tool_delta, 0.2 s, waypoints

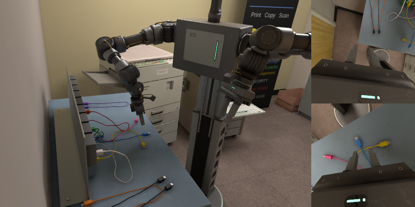R -34 682 1205, 22 97 4, 18 0 -98, 32. L 263 399 765, -32 94 -13, -37 1 93, 32. Base. Camera 789, 3 43 90, 100 -6 0

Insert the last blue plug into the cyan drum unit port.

R505485534505503480500 L500500500 B500500500
